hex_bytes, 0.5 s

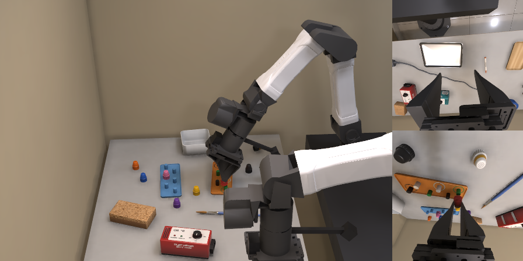R 47 993 1381, -50 86 -3, 5 0 -100, 15. L 160 854 841, -1 100 0, 2 0 -100, 75. Camera 1044, -2 52 85, 100 4 0

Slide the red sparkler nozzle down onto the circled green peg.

86D80B81280581E7F9ED7800800800800800800000
